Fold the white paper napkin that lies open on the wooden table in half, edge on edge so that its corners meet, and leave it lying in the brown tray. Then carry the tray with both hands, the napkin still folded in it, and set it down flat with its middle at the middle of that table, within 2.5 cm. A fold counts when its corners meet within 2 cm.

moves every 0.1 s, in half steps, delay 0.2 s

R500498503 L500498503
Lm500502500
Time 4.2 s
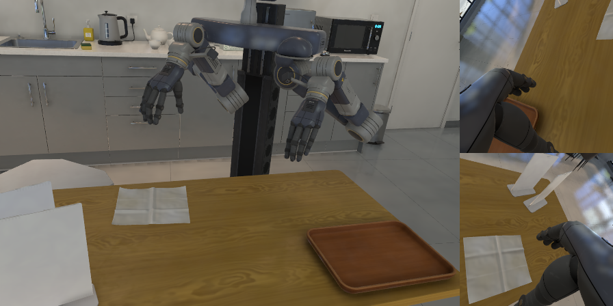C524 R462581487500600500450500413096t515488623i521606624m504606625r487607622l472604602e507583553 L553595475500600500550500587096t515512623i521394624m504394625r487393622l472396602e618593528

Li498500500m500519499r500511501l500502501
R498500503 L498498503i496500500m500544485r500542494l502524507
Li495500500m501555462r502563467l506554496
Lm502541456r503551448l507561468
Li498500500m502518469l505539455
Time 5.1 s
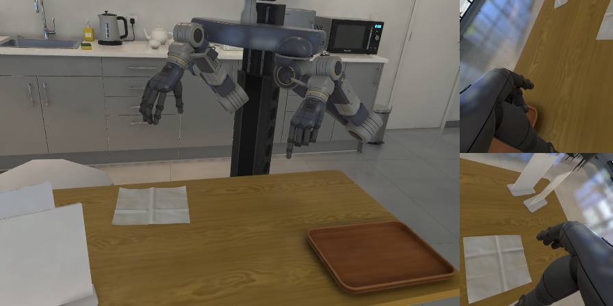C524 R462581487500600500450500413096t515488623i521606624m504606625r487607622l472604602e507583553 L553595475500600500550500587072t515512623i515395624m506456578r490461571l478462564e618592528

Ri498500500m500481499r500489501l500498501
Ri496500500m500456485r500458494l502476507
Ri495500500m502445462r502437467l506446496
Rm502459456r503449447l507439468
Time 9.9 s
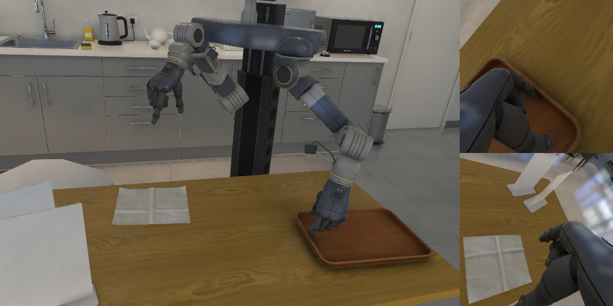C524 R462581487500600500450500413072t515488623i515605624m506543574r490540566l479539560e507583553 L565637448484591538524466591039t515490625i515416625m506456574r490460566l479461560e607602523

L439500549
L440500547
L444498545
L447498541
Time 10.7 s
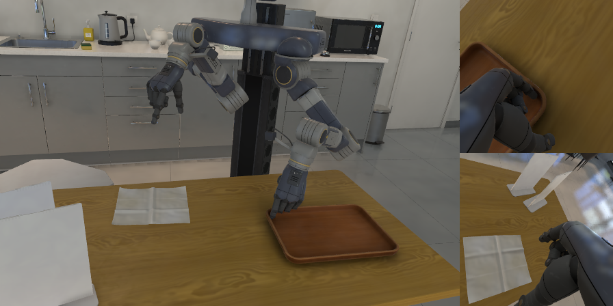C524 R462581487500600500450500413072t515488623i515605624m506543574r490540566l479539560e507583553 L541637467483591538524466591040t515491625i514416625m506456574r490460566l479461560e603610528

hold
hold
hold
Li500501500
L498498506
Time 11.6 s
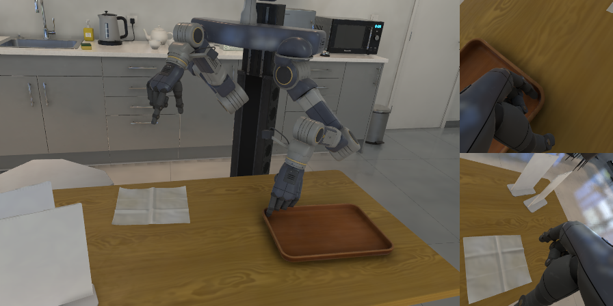C524 R462581487500600500450500413072t515488623i515605624m506543574r490540566l479539560e507583553 L540637470483591538524466591039t515491625i516416626m506456574r490460566l479461560e603611529

L505498564
L503498560503500500500i500502500
L504500548e502508534
L502496534i501503501e505502524
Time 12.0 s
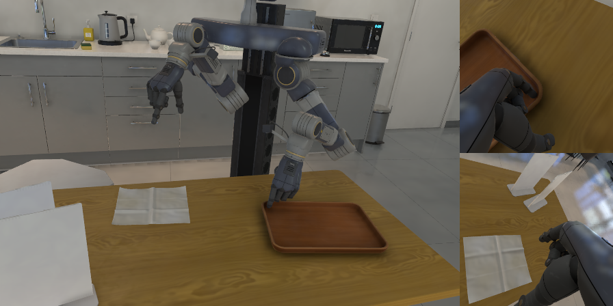C524 R462581487500600500450500413072t515488623i515605624m506543574r490540566l479539560e507583553 L541637483483591538524466591040t515491625i515414625m506456574r490460566l479461560e604615538

L499480514e506494495
L498464496
L498458489
L498464489i500499500
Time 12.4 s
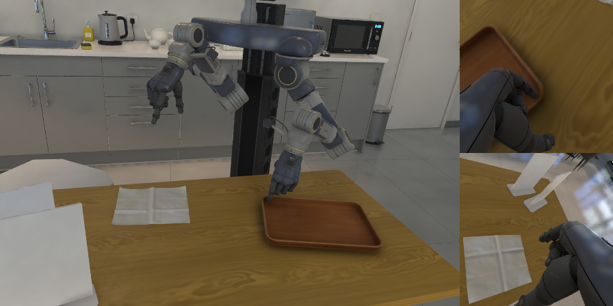C524 R462581487500600500450500413072t515488623i515605624m506543574r490540566l479539560e507583553 L542634488483590539524465591039t515491625i515416626m506456574r490460566l479461560e604616543

L499478494
hold
hold
L499498502
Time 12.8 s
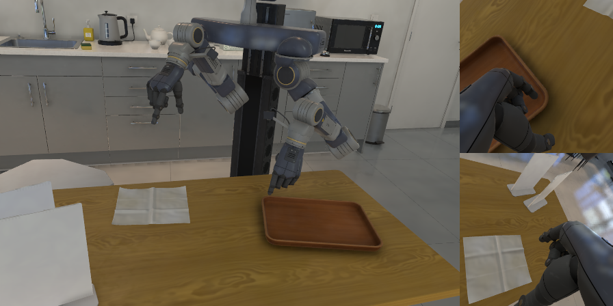C524 R462581487500600500450500413072t515488623i515605624m506543574r490540566l479539560e507583553 L541629486483590539524465591039t515491625i516416626m506456574r490460566l479461560e606613536

R499500502t500504501i500496501 L496498502t500497500i500503500
R491510498500496497500t500512501i500489501 L483498500497498500500t500489500i500511500
R483526492498490496500i500488501 L465500497493494500500t500499500i500503500
R474542485498484493500t500513500i500487500 L443502493490490500500t500489499i500510499m500500499r500500499l500499499
R466554479499478492500t500512500i500487500 L427502491488486499500t500499500i500504500m501500500r499500500l500499500
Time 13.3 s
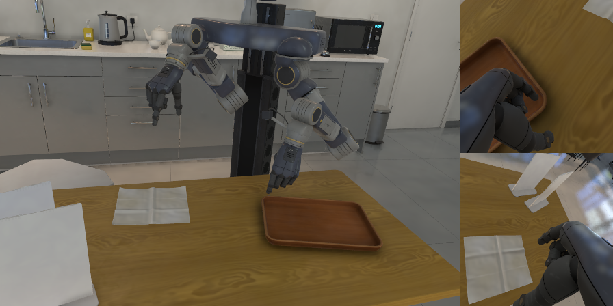C524 R461582486501600500452501412059t515496624i516597625m506543574r490540566l479539560e507583553 L539628485483591538523466591030t515485625i515422626m506456574r490460566l479461560e605613535

R458564476497474490500t500514500i500487500 L411502489487484500500t500497500m500500501e461500449
R455570474498472489500t500514500i500487500 L402502487484482501500t500493499i500509498m500500499e451498441
R453574473498470489500t500511500i500495500 L402504487484482501500t500498500i499500500m499500500l501501500e441500439
R454574471497470488500t500503500i500495500 L401504486484482501500r501500500e434498438
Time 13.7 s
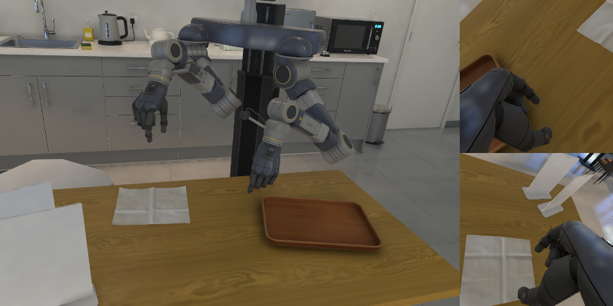C524 R453595481508600500468502405036t515511624i516581625m506543574r490540566l479539560e501587551 L522629482479594528513474596025t515481624i515427626m506457575r489460566l478460559e598614527

R454576471497470488500t500501500 L401502486484480501500m500500501e425492439
R454574471496472489500t500502500 L400502488484480501500i500498500e419490445
R453574473497472490500t500509499i500491499m500500499r500500499l500500499 L401504489484482501500e414488451
R455572474498472489500t500502500i499499500m500500501l500500499 L404504488484482501500e411486459
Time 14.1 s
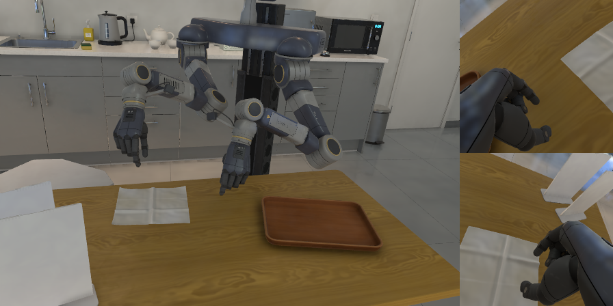C524 R445610475515599501488503401026t515518624i516575625m506543574r490540566l479539560e490589547 L503630479476596516501484599022t515479624i515427626m506457574r490460566l479461559e584613513

R461562476497476490500t501509498i501490498m500500499r500500499 L414502488486484502500e417484468
R467552481496480492500t500497500i500503500m500500501r500500501l500500501 L426500492487488500500
R478538486498484493500l500500501 L446500495490490500500
R484524491498490496500i499506501 L464500498494492501500
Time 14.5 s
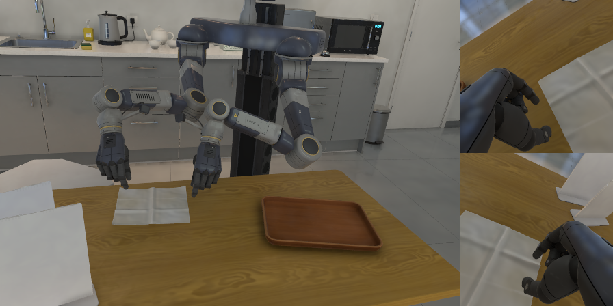C524 R435627468524597504510502401015t516525623i516568624m506543573r490540566l479539559e474589543 L480631475475597501487496599023t515479624i515427626m506457574r490460566l479461559e565609504

R492510497498496499500 L483500500
R499502502r500500499 L497498500499500502500
L502498501
hold
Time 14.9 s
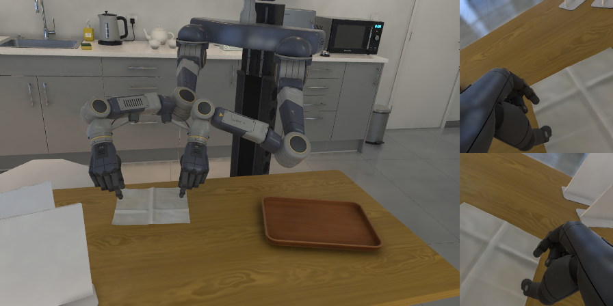C524 R432632466526596505517500401023t515520624i515573625m506543574r490540567l478539560e465589543 L474632474475597496482499598023t515479624i515427626m506457574r490460566l479461559e556608502

hold
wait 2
R499498504
hold
R500498503
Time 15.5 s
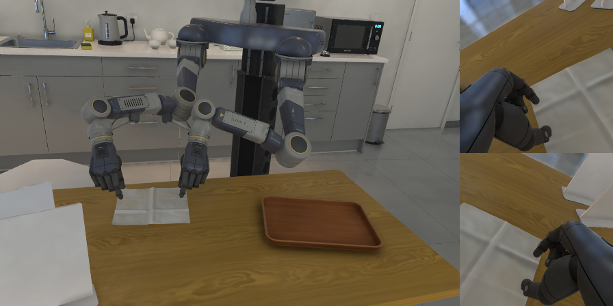C524 R432632466526596505517500401023t515520624i515573625m506543574r490540566l478539560e466589543 L474632474474597496482499598023t515479624i515427626m506457574r490460566l479461559e556608502

hold
hold
R502514501500498500500 L502514501
R503530502 L502530501
R503538502 L502538501
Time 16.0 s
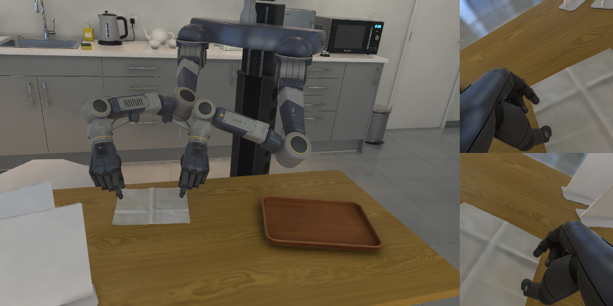C524 R432632467526596505517500401023t515520624i515573625m506543574r490540566l478539560e466589543 L474632474474597496482499598023t515479624i515427626m506457574r490460566l479461559e556608502

R504536501500500503500 L503536500e511510508
R502526501 L504528501
R500516503 L502516501
R499512502 L500512503
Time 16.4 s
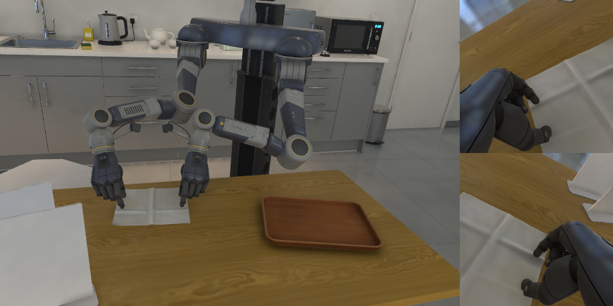C524 R432640466525597506518501402023t515520624i515573625m506543574r490540566l478539560e465592544 L474640473474597496483499598023t515479624i515427626m506457574r490460566l479461559e558611504

R500510503 L500510503
R500506503 L500506503
hold
hold
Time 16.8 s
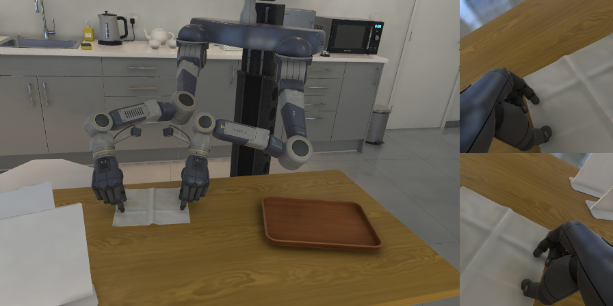C524 R432642466525597505518501402023t515520624i515574625m506543574r490540566l478539560e465593544 L474642474474597496483500598023t515479624i515427625m506457574r490460566l479461559e559612506

hold
R500504503
Rt500503500i500497500l501500499 Lt500501500
R500504503500500500500t500508499i500493499m500500498r500501498l501500498
Rt501512498i501488498m500500497r500500497l501500497 Lt499501500
Ri501490498m500500497r500500497
Rt500505500i501496500m500500497r500500497l501500497
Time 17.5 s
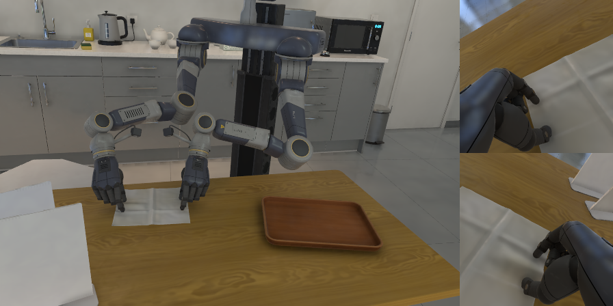C524 R432642466525597505518500402018t516523624i515570625m506543573r490540565l479539559e464593545 L474642474474596495483500598023t515479624i515427625m506457574r490460566l479461559e559612506

Rt499500501i499501501m500500497r500500497 Lt499501500
Rt499498501i499503501m500500497l500500498 Lt499502500
Ri499502501m500501498r500501499l500501499 Li499501500
R500504500501500498500m500501500l500501500
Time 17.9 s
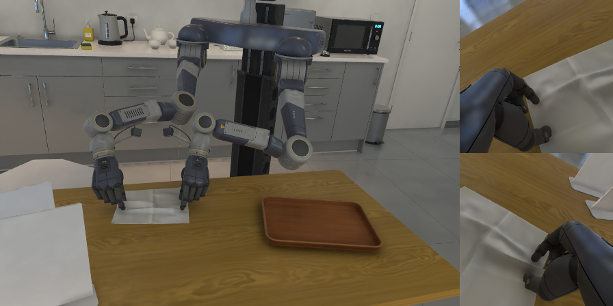C524 R432643466525597505518501402008t516530623i516563624m506543570r490540561l479539556e464593545 L474642474474597495482500598023t515479624i515427625m506457574r490460566l479461559e559612506

Rt499498501m500500502r500501501l500500501
R500504503r500500502l500500502
Ri499503501m500500503r500500502
Rr500500502l500500502
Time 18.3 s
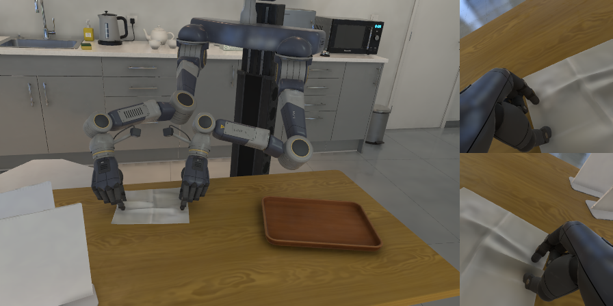C524 R432642466525597505518501402009t516529623i516563624m506544568r490541561l479540555e464593544 L474642474474596495483500598023t515480624i515427625m506457574r490460566l479461559e559612506

R500506503
Rt499496501i500504501m500500502r500500502
R500508503t499492501i499509501m500500502l500500501 Lt500500501i500500499
Rt499489501i499512501m500500502r500500502l500500501
Rt498488501i499512501m500500502l500500501
Rt498489500i499511500 Li500500501
Rt498490500i499509500 Li500500501
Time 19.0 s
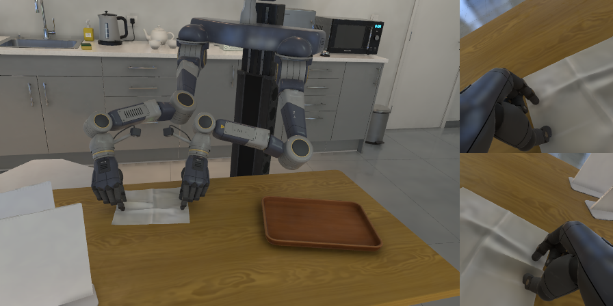C524 R432642466525597505518501402014t516527624i516567625m506543573r490541565l478540558e464593544 L474642474474596496483500598022t515479625i515427625m506457574r490460566l479461559e559612506

Ri499508500l501499501 Lt499502500
Rt499493500
Rt499502501i500499501 Lt499495500i500505500
R501508506t500504501i500497501 Lt499494500
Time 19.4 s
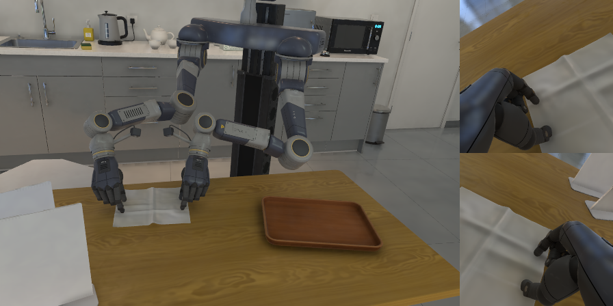C524 R432642466525597505518501402026t515519624i515576625m506543574r490541566l479540559e464593544 L474642474474596496483499598023t515479625i515427625m506457574r490460566l479461559e559612506

R500508507i500496500 L498504506i500506500
Rt500505500i500494500 L498506506t500492499i500506500
R501510506t500506500i500494500 L499506504t500492499i500506500
R502510507i500495500 L499506504i500506500
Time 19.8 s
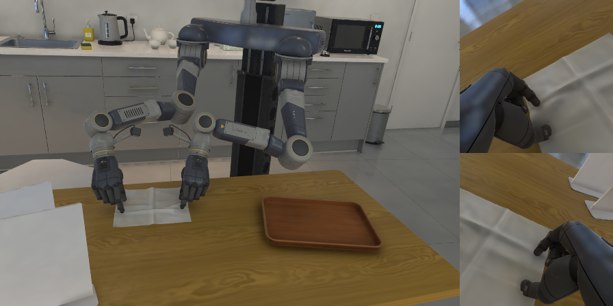C524 R432642466525597505518500402026t515519625i515576626m506543574r490541566l479539560e464593545 L474642474474596496483499598019t515478625i515431626m506457574r490460566l479461559e559612506

R501510508t499506500i500494500 L498506506t500495500i501506500
R501510508t499507499i500494499 L498506509t500496500i501507500
R501510508i500494500 L498506509t500496500i501507499
Rt499507499i500494500 L498506509t500495500i501508499
